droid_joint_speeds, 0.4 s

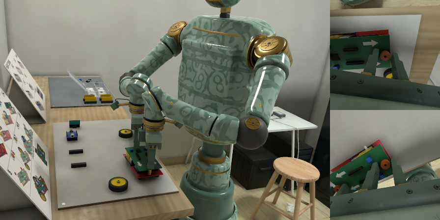R joints 51 10 -65 97 99 -136 -28, 393 -12 926, -1 -1 -100, -50 -87 1, 28. L joints 53 29 -65 104 99 -124 77, 422 126 921, 1 1 -100, 50 87 1, 28. Torso joints 397. Base. Camera 930 840 1410, -57 -75 -33, -81 58 9

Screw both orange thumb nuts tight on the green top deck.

[-0.03, -0.01, 0.01, -0.04, -0.07, 0.05, -0.15, 0.91, 0.00, 0.00, 0.00, -0.01, 0.01, 0.00, 0.06, 0.91, 0.002, 0.000, 0.000, 0.000]
